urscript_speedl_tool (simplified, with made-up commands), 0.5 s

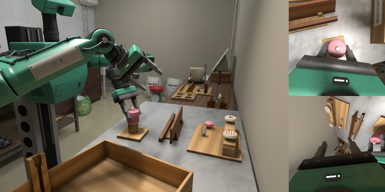R 21 124 666, 73 59 34, -67 71 21, 70. L -48 306 809, 39 86 -35, -67 0 -74, 54. Base. Camera 1206, 0 26 96, 100 0 0

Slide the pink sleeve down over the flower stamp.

right: speedl(in_tool([0.000, 0.000, 0.000, 0.00, 0.00, 0.00]), a=5)
right: rq_move(92)
left: speedl(in_tool([-0.035, -0.001, 0.057, 0.00, 0.00, 0.00]), a=5)
left: rq_move(143)
set_base([0.000, 0.000, 0.000])
